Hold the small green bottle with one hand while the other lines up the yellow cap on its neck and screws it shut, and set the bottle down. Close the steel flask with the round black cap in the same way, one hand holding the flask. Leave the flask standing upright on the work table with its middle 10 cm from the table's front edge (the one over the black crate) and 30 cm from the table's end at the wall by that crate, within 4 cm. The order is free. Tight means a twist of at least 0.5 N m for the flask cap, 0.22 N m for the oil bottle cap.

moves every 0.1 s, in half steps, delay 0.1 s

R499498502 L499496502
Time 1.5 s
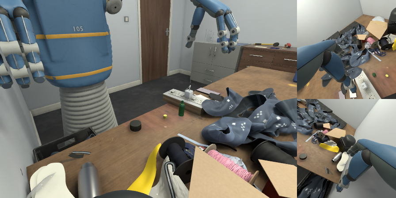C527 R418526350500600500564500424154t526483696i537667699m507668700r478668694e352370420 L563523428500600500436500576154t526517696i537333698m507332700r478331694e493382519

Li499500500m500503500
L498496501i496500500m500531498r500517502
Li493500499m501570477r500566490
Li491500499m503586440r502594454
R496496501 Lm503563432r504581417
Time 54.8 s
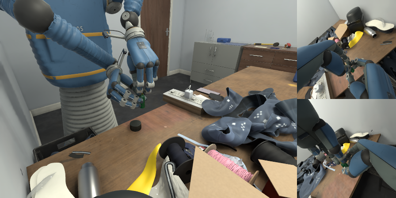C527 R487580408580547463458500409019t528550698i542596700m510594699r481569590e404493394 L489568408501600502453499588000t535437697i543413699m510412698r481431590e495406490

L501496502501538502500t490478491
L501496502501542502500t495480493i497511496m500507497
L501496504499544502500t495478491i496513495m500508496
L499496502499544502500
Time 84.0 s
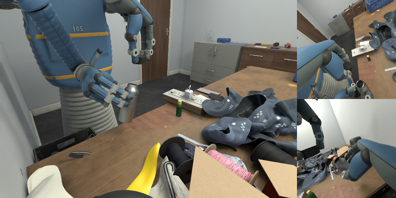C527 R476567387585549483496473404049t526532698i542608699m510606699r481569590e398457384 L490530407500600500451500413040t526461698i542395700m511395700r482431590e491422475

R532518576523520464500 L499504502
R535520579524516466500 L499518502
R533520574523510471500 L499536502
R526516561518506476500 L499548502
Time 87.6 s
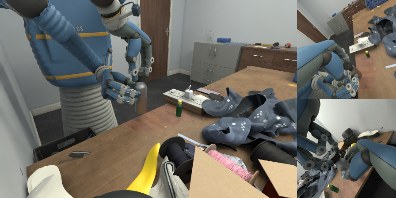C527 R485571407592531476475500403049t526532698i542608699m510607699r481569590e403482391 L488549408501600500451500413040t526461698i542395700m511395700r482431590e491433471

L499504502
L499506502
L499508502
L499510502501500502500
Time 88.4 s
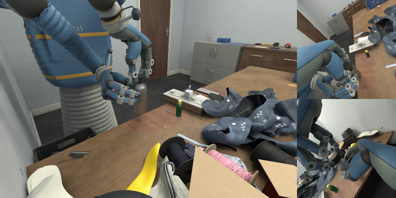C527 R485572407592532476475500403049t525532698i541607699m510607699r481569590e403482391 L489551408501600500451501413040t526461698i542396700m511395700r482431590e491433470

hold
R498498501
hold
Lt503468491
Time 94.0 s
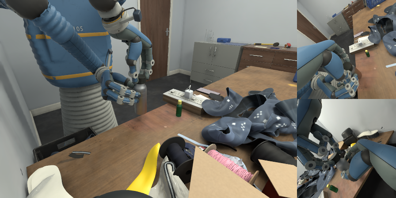C527 R485573407592532476475500403049t526532698i542607699m511607699r481569590e403483391 L489551408500600502451501413040t526461698i542396699m511395699r481430590e491435470

L498476501
L499476502
hold
hold
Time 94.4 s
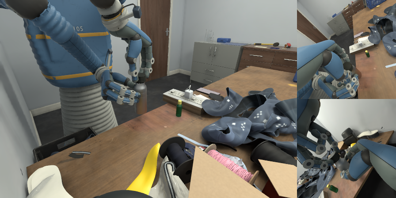C527 R485572407592532477475500403049t528532698i541608700m511606699r481569590e403483391 L489548407500600501451501413040t526461698i542396700m512395700r482431589e491433470

hold
hold
Rt502533492i498482495m500486495 L499500498504500501500
L502500493507500502500
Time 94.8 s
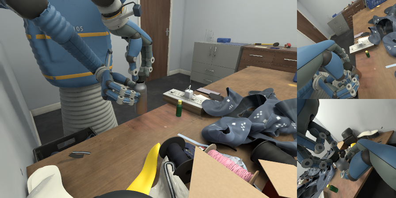C527 R485573407592532476475500403049t528532698i541608700m511606699r481569590e403483391 L489548408500600502451501413040t526461698i542396700m512395700r482431589e491434470

L502502493
Lt503473494i497514496m499512496r500500501
L499502502t503470492i497516495m499514495
L497504503
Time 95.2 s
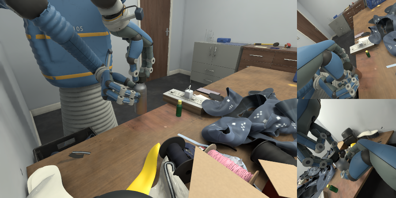C527 R485573407592532476475500403049t527532698i541608700m511606699r481569590e403483391 L489549406498600505451504413040t526461698i542396700m512395700r482431589e489437468

L497506505t503477495i498513496m500510496
L499508502499500498500
L499510502
L499510502
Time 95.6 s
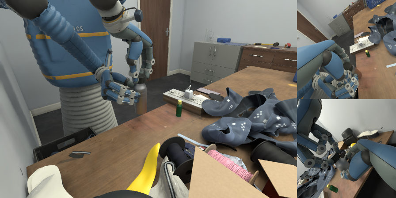C527 R485572407592532476475500403049t527532698i541608700m511606699r481569590e403483391 L489551407499600505451504413040t527462698i542396699m511395700r481430590e489437468

L497510503
L497510503t502473493i498514496m499511496
R499496502 L499496502t502470493i498516496m499513496
Lt502468492i498516495
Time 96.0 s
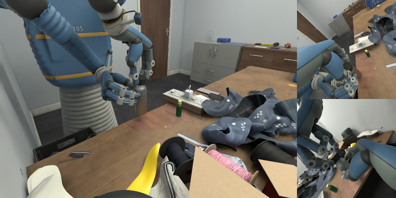C527 R485573407592532477475500403049t526532698i541608700m511606699r481569590e403483391 L489552407499600505451504413040t527462698i542396699m511396699r481430590e489438468

hold
Lt503469492i497517495m500514495
hold
hold
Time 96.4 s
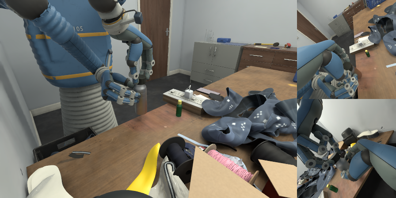C527 R485573407592532476475500403049t526532698i541608700m511606699r481569590e403483391 L489552407499600505451504413040t526461698i542396699m511395700r481430590e489438468

L497494505497500497500t503472493i498515496m499512496r500500499
L493492506495500495500t502477495i498513497m500510497
L492492508495500495500
L492494508497500497500i498513496
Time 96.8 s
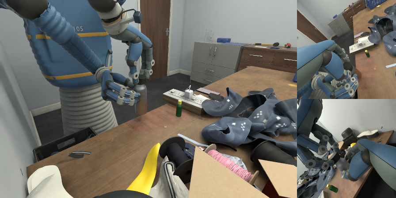C527 R485573407592532477475500403049t526532698i541608700m511606699r481569590e403483391 L489551407501600503451503413040t526461698i542395700m511395700r482431589e490437468

Lt502474494i498515496m499512496r500500501
Lt502475494i498514496
Lt502477495i498513496m499510496
hold
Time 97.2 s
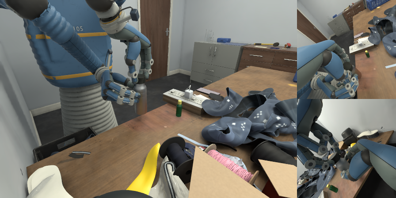C527 R485573407592532476475500403049t526532698i541608700m511606699r481569590e403483391 L488551407502600502451503413040t526461698i542396700m511395700r481431590e490435469

hold
hold
Rt502533493i499482495 L499500502
L499504502
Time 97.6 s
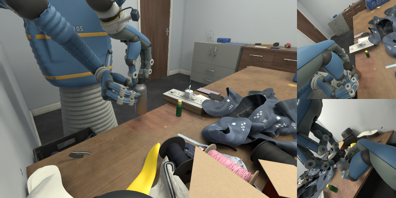C527 R485573407592532476475500403049t526532698i541608700m511606699r481569590e403483391 L488551407502600502451503413040t526462698i542396699m511395700r481430590e490435469

L499506502
L499506502
L499506502
Lt502473493i498514496m500511496
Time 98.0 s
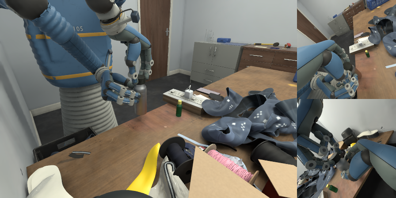C527 R485573407592532476475500403049t525532698i542607700m511607699r481569590e403483391 L489552407502600502451503413040t526462698i541396699m511395699r481430590e490436469

Lt503470492i498516495m500513495
Rt505533492 Lt503467491i498517495m500514495
hold
L497498503
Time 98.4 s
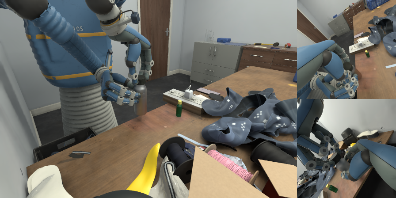C527 R485573407592532476475500403049t524532698i542607700m511607699r481569590e403483391 L489552408502600502451503413040t526461698i542396699m511396699r481430590e489436468

hold
hold
Rt506533492 L500498500
L502498499
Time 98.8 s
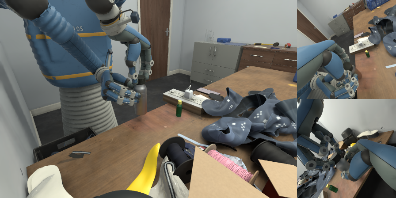C527 R485573407592532476475500403049t524532698i542607700m511607699r481569590e403483391 L489552408502600502451503413040t526461698i542396699m511396699r481430590e489436469

L500498500
L496498499
L494498502
L495500504
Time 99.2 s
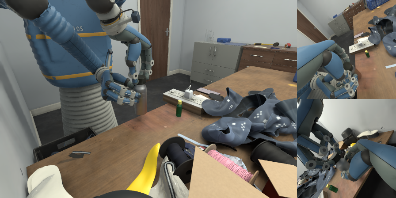C527 R485573407592532476475500403049t526532698i542608700m511607699r481569590e403483391 L489552407502600502451503413040t526461698i542396699m511395699r481430590e489436468

L497502503
L499504502
hold
L498502501
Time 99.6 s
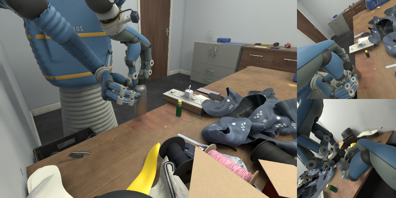C527 R485573407592532476475500403049t526532698i542608700m511607699r481569590e403483391 L489552407502600502451503413040t526461698i542396699m511395699r481430590e489436468

L496498501
L493498506
hold
L497498505
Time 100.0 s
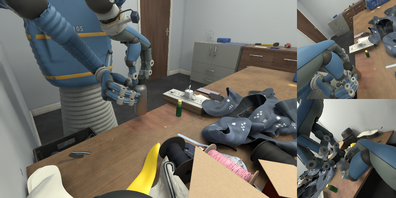C527 R485573407592532476475500403049t526532698i542608700m512607699r481569590e403483391 L488552408502600502451503413040t526461698i542396699m511395699r481430590e489436469

Rt506533493 L499498504
hold
L501496504
L503496503
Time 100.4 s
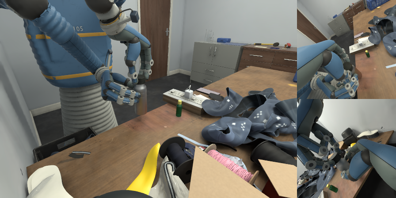C527 R485573407592532477475500403049t526532698i542607700m512607699r481569590e403483391 L488552408502600502451503413040t526461698i542396699m511396699r481430590e490436469

L501500504
L501502504t502473494i497515496m500511497r500500499
L499504504t502477494i497513496m500509497
L499504502
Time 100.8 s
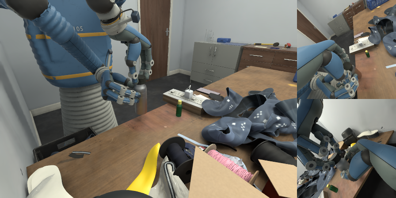C527 R485573407592532477475500403049t527532698i542607700m512606699r481569590e403483391 L489552408502600502451503413040t526461698i542396699m511395700r481430590e490436469

L499504502
L499506502
L499504504
L499506504
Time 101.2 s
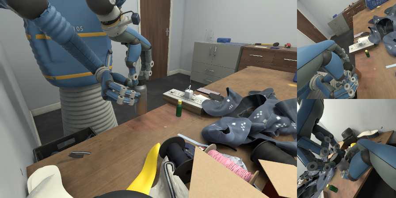C527 R485573407592532477475500403049t527532698i542607700m512606699r481569590e403483391 L489553408502600502451503413040t526462698i541396699m511395700r482431589e490437469

L499504502498500501500
Rm499487496 L499504502t502473494i498514496m500511496r500500501
L499504502496500501500t503470493i498516496m499512496
L499504504496502499500t503467492i498517495m499514495
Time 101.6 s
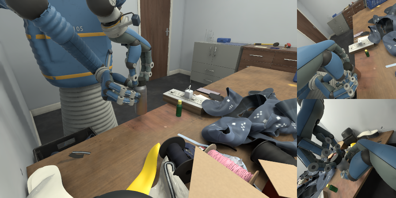C527 R485573407592532477475500403049t527532698i542608700m511606699r481569590e403483391 L489554408502600501451502413040t526462698i541396699m511395700r482430589e491437469

L499504504494502500500
L499504504
L499504504496500499500
L497504505496500499500
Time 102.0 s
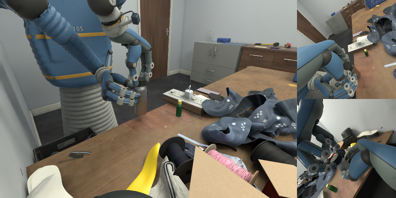C527 R485573407592532476475500403049t526532698i542607700m511606699r481569590e403483391 L489555408502600498450499413040t526461698i542396699m511395700r481430590e492435470

L497502503493500498500
L497502503
R499496502500500500500t507533492 L499496502502500499500
hold
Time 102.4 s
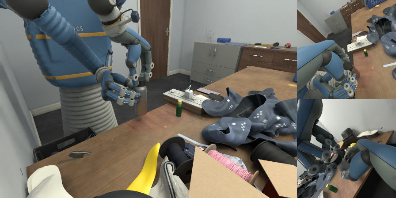C527 R485573407592532476475500403049t525532698i542607700m511607699r481569590e403483391 L489555408503600495450497413040t526461698i542396699m511395699r481430590e493434471

L500498500502500501500
L499500502
hold
hold
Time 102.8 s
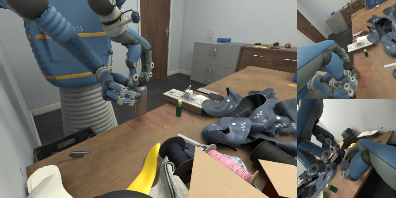C527 R485573407592532476475500403049t526532698i542607700m511606699r481569590e404483391 L489555408502600496450498413040t526461698i542396699m511396699r481430590e492434471

L498500501503504503500
L499500498505510505500
L499500498505530505500
R498496501 L500500500502554501500
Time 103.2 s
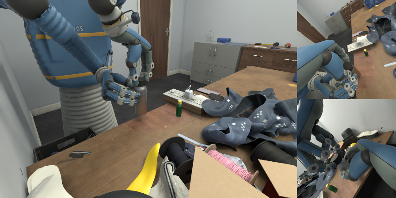C527 R485573407591533476475500403049t527532698i542608700m511606699r481569590e404483391 L489555408500600498447499415040t526461698i542396699m511395699r481430590e492435471

L499498502500586500500
L499498502499612498500
L499498502499628498500
L499498502501632498500
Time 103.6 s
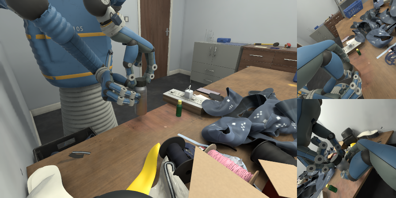C527 R485574407592532476475500403049t527532698i542608700m511606699r481569590e404483391 L489555408500600499412499453040t526461698i542396699m511395700r481430590e495425477

L499498502501634498500
L499500502499634498500
L497500503500634500500
L497500505500632500500
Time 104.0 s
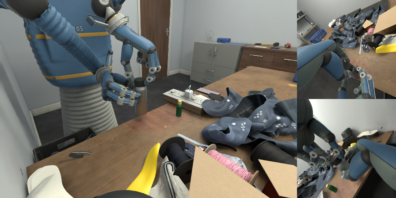C527 R485574407592532476475500403049t527532698i542608700m511606699r481569590e404483391 L489555407500600500405500532040t526461698i542396699m511395700r481430590e505416491

L497498505498628501500
L498498507498624501500
L498498507496614501500
L497500505496604501500e535498559
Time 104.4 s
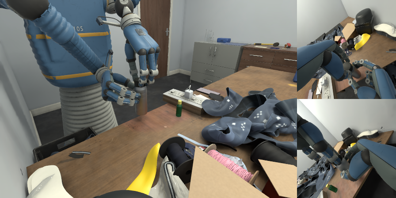C527 R485574407592532476475500403049t527532698i542608700m511606699r481569590e403483391 L489555407500600501447499585040t526461698i542396699m511395700r481430590e515413505

L499500504496596501500e510490526
L499500502498588501500
L498498501498584499500
L498498499498582499500e449482444
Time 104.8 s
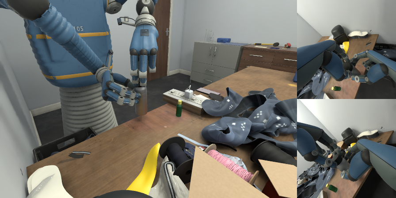C527 R485574407592532476475500403049t526532698i542607700m511606699r481569590e403483391 L489555408499600500505500600040t526461698i542396699m511395700r481430590e516409512

L500498500498588499500
L501500504499596498500e471528433
L502500506499604498500
L499500504499610498500e476564415
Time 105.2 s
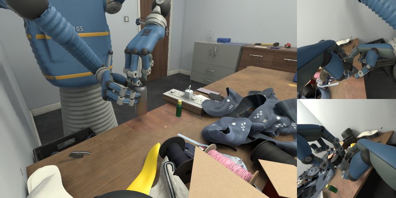C527 R485573407591532476475500403049t527532698i542608700m511606699r481569590e404483391 L489555407500600499555501583040t526461698i542396699m511395700r481430590e508407503

L499500502501616498500
L498502501501622498500
L498500501501624498500
L499500502501610498500
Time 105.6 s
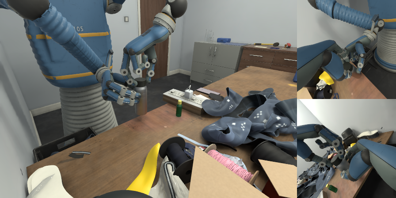C527 R485573407591533476475499403049t527532698i542608700m511606699r481569590e404483391 L489555408499600498596501528040t526461698i542396699m511395700r481430590e505417490

L499500502503590497500e452580418
L499500502503572497500
L498500501501562498500t500468491i497519494
L498500501501558498500
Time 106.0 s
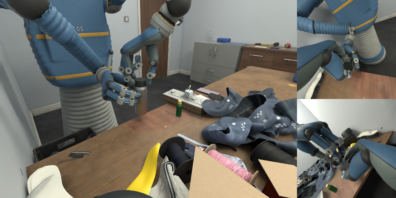C527 R485573407591533476474499403049t527531698i542607700m511606699r481569590e404483391 L489555408499600499595501470039t529461698i541395699m511396700r481430590e498428478

L499502502501554496500
L499500502501552496500t495468491m501511495
L499500504499548498500
Rm499490497 L499500504499536498500t492467491m501510496
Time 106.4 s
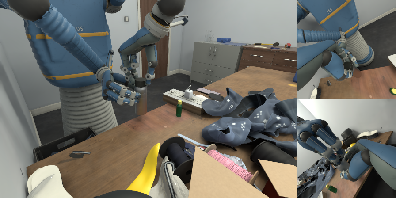C527 R485573407591533475473499404049t528530698i542606699m511605698r481569590e404484391 L489555408499600499581500442039t533461698i540395699m510398699r481430590e493433472

hold
hold
Rt502533492 L494498502t494468491i498518495
hold
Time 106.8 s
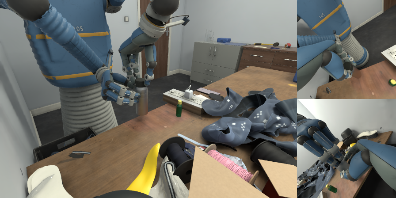C527 R484573407591532475474500404046t529532698i541606699m511603698r481569590e404484391 L489555408500600499572499431040t530461698i541395699m511397700r481430590e490434470

hold
L494498502502516501500
L495498504502530501500t493468491
L493498504500540500500
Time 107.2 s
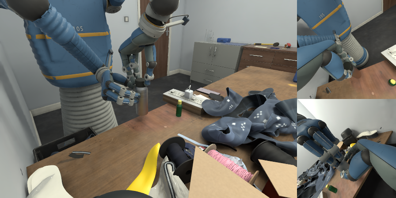C527 R484573407591532475474500404046t529533698i541606699m511603698r481569590e404484391 L489555408500600499571499430040t530461698i541395700m511396700r481430590e490434469

Rt501533493m500492498 L493498504500544500500e486534481
L491498505502546499500e493540483
Rt501530493i498481495m500490498 L491500505502542501500e500546485
L491500505503530503500e498542486
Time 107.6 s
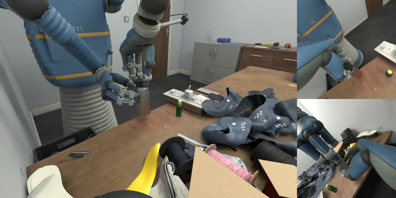C527 R484574408591532476474501403036t527541697i541604699m511600698r481569590e403484391 L490555408501600498550497413040t526461698i541395700m512395701r481430590e488435468

Rt503521495i498481495r500500501 Lm499515494e499538488
Rt503517496i499484496m500498500
Rt503512498i500491499m500497500r500499502
Rt503506500i500494500m500500501r500499503
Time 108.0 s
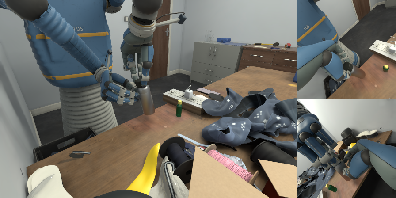C527 R484574408592533476475501403020t525550695i540598698m511593696r481569590e403483391 L490555408502600498541497409040t522460697i542396699m512394702r481430590e488436468

Rt503502500i500497500m500501501r500498504 Lt502469492m499516492
Rt501501500i500498500r500500501
Rt500501499i500500499m500501500r500501498
Rt500500499i500502499m500501499
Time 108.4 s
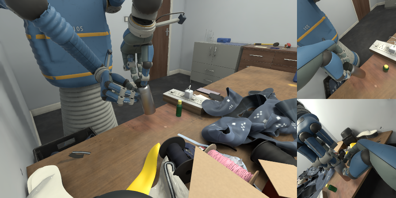C527 R483574408592533476475501403021t525548696i541598699m511593698r482567594e403483390 L490555408502600498541497409040t522460697i542396699m511394701r481430590e488436468

Rt500498499i500503499m500503499
Rt501497500i500504500m500504500
Rt502490501i501511501m500513501r500499503 Lt503469492m499517492
Rt504478503i501520501m500523502r500498508
